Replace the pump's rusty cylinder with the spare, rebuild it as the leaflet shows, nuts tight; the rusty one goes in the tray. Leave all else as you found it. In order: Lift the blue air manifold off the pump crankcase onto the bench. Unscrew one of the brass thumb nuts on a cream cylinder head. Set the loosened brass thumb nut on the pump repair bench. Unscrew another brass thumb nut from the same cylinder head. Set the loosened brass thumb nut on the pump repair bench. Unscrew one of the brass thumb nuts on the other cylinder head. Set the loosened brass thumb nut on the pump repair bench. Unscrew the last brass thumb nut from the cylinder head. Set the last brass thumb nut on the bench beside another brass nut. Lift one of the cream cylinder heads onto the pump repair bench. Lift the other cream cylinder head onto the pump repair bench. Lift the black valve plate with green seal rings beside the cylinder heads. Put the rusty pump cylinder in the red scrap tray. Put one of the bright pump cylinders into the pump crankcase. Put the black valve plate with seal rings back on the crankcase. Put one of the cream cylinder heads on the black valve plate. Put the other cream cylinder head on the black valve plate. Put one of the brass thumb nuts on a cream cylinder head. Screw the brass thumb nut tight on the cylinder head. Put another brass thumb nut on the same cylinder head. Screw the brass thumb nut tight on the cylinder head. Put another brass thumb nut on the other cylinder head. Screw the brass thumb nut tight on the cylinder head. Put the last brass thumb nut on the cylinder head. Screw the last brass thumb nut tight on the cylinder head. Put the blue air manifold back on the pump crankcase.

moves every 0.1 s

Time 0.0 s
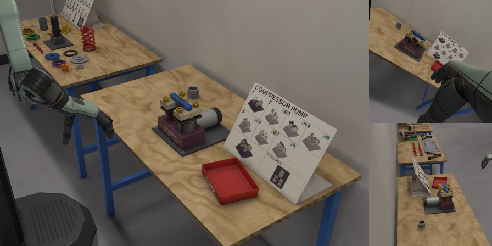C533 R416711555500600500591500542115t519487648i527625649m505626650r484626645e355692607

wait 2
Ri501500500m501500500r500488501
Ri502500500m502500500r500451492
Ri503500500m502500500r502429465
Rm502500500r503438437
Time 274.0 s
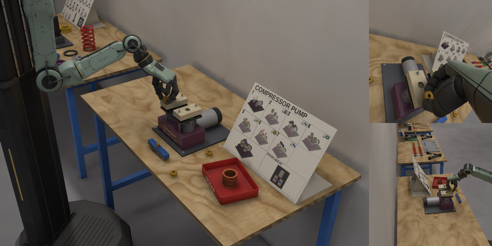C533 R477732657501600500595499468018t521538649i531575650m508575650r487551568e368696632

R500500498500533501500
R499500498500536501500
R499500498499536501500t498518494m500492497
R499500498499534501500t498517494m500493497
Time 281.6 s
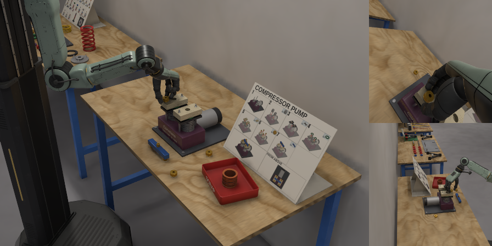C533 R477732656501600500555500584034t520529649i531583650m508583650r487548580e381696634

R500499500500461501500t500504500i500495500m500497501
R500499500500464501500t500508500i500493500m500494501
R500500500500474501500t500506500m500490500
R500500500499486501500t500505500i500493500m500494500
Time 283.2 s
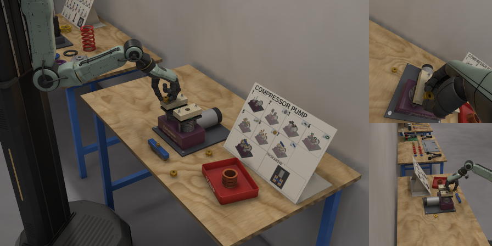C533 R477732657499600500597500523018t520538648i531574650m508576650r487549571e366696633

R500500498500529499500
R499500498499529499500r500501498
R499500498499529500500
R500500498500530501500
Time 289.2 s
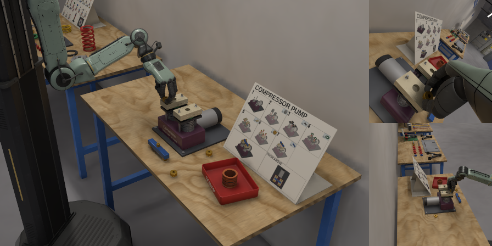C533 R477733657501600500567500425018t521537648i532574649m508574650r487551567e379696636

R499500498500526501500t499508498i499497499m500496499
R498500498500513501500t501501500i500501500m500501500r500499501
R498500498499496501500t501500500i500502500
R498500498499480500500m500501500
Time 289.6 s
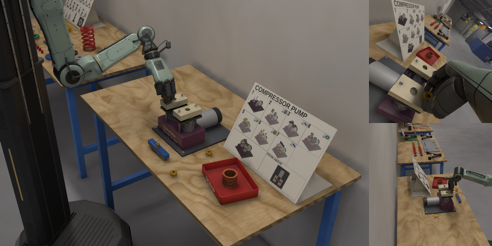C533 R477733657500600500551500414021t522535648i532575649m508575650r487551568e385696639

R499500498500469500500t500500499i500501500m500501500
R499500499500464500500t499499499i500502500m500502500
R499500499500464500500t499496500i500506500m500506500r500500501
R500500500500466499500t498494500i499507500m500506500r500498506
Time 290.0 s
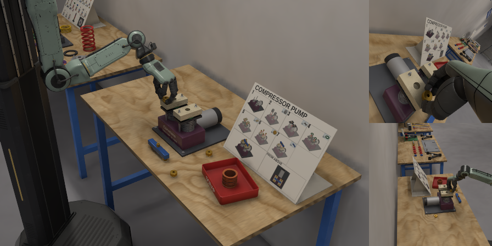C533 R476733656499600500586501449026t522534648i532579650m508578650r487551568e373696633

R501499501501468499500t498496501i499506500m500505500r500499506
R500499501501469499500i499502500r500499507
R500499500500470499500i500499500r500499506
R500499499500472499500r500499505
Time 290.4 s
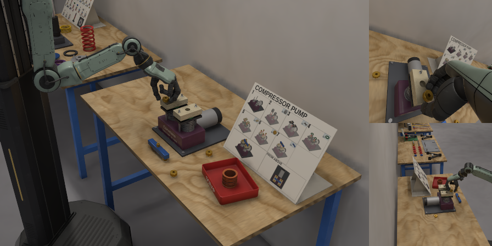C533 R476733657499600500600500494035t520530649i531584650m508583650r487549576e366695632

R501500499501472499500
R501500500501472500500r500500502
R500500500500472500500
R500500500500472500500
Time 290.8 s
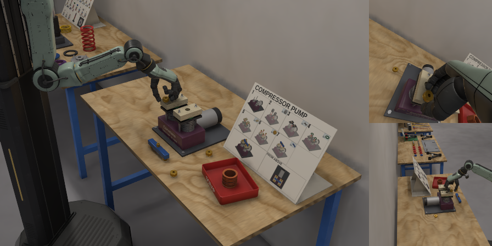C533 R476733656500600500593500536034t520530649i531583650m508583650r487548580e367696634

R500500500500471500500
R501499500500468500500
R501500500500466500500
R501500499500464501500
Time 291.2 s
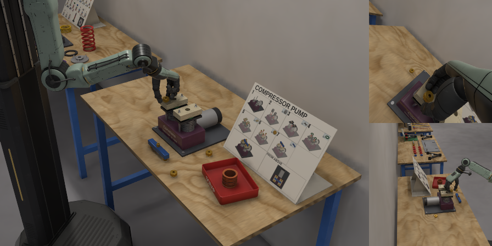C533 R477733657501600499566500575034t520530649i531583650m508583650r487548580e377696634

R500500499500461501500
R500500500500461501500t499504500i500497500m500496500
R500500500500464501500t499507500i500494500m500493500
R500499500500473502500t500510500i500491500m500490500
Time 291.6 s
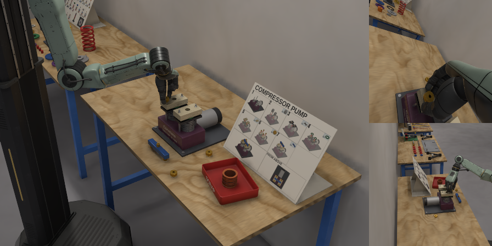C533 R477733656501600500514500599028t519533649i531580650m508579650r487548580e393695633

R500499500500486502500t500505500i500496500m500495500
R500500500500503501500t500501500i500495500m500501499
R499500500500519500500t500504498i499499499m500496498
R499500499500532500500t500512496i499496498m499493497r500501497
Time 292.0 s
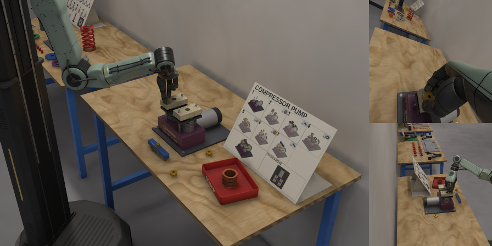C533 R477732657500600500515500599021t519536649i531574650m508577650r487548580e394694633

R499501500500540500500t502518495i499494498m499489497r500500496
R500500500500542500500t502519495i499492498m499489496
R500500500500539500500t502518495r500500497
R500500500499535499500r500500497
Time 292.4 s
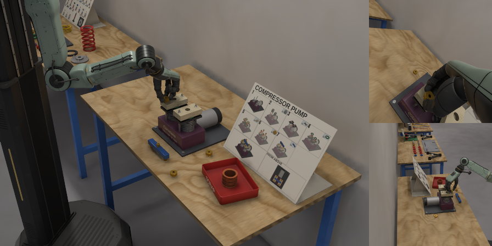C533 R477733657499600501568500573018t519539648i531574650m508576650r487548576e377696634

R500500499499533499500r500500497
R500500499500530499500r500500497
R500500499500529499500i498492497r500501497
R500500499499529499500
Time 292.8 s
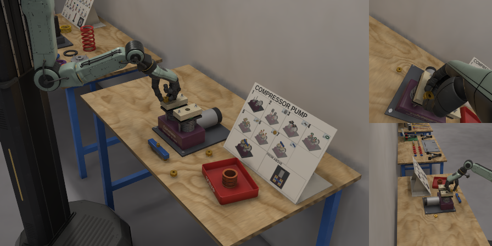C533 R477733657500600501594500534018t520539648i531575650m508576650r487549572e367696634

R500500499499528500500r500501497
R500500498500528500500
R500500498500528500500
R500500498499529500500r500501498
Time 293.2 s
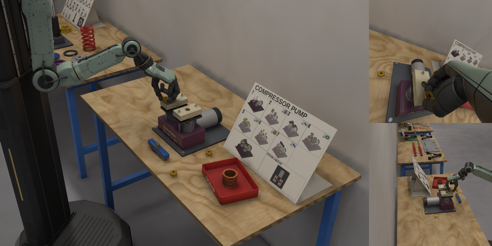C533 R477733657500600501600500492018t520539648i531575649m508576650r487550569e366695632

R500500498499530500500
R500500498499531500500
R500500497499533500500
R500500497500536501500
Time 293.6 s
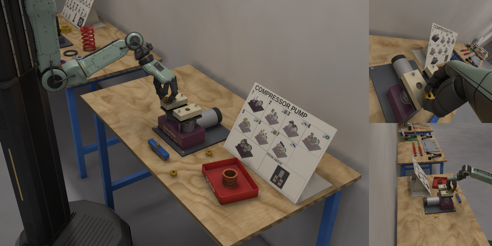C533 R477733657501600500585499447018t521538649i531575649m508575650r487551567e373696633

R499500497500536501500t499517494m500491497r500501500
R499500497499534501500
R499500497499527501500t499509498i499496499m500496499
R499500497499515501500t500501500i500501500m500501500r500499500
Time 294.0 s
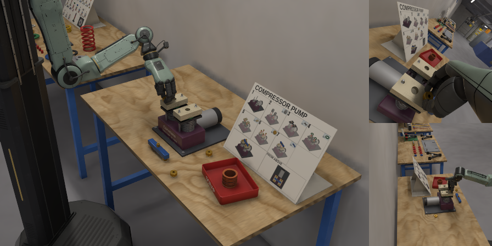C533 R477733657501600501551500414018t521537649i531574649m508574650r487552567e384696639

R498500497499506501500t501500500
R498500498i500502500m500502500
Rt500501499i500501500
Rt499501499i500501500m500502500
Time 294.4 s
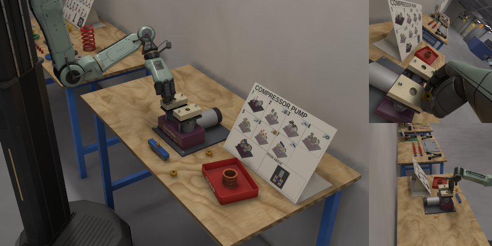C533 R477732657501600500546500411023t522534649i531577649m508576650r487551567e386695640

Rt498497499i500505500m500505500r500500501
Rt498492500i500509501m500508500r500499506
Rt497492500r500497507
Rt498495500i500504500r500498508
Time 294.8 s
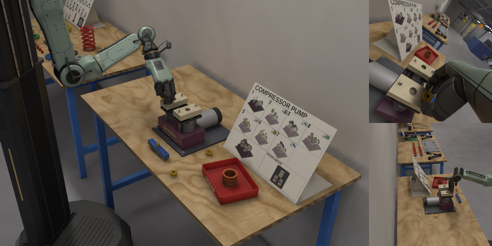C533 R477733656501600500546500411037t520528649i531584650m508583650r487549572e386695640

Rt499499500r500499506
R500496500500498500500r500500505
R500490500500496500500
R500481501500492500500
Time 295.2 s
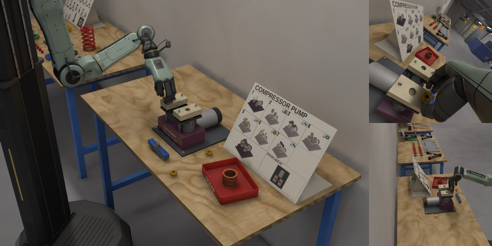C533 R477731656500600500549500413039t519527649i531585650m508585650r487548579e385695640

R501471502500487500500
R503472510500484500500
R508482524500483501500
R512491534500483500500
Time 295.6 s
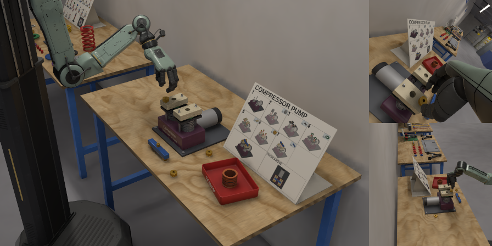C533 R478720662500600500567500426039t519527649i531585650m508585650r487548579e386695641

R514497539500482500500
R514500540500481500500
R514501540501482500500
R513505539501482500500
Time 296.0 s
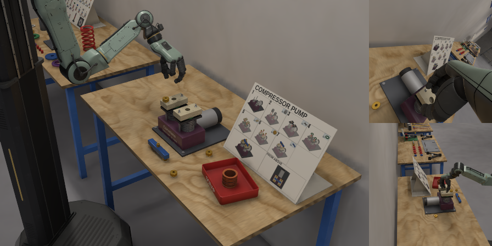C533 R485719679500600499585500447039t519527649i531585650m508585650r487548579e392694646

R514510538501481500500
R513516536501482499500
R511523533501482499500
R509529527501481500500
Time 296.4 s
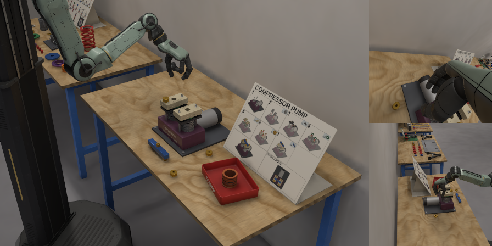C533 R490726695500600499596500473039t519527649i531585650m508585650r487548579e395693649

R507534521501482500500
R505538514502482499500
R503541508502482499500
R501543503501482499500
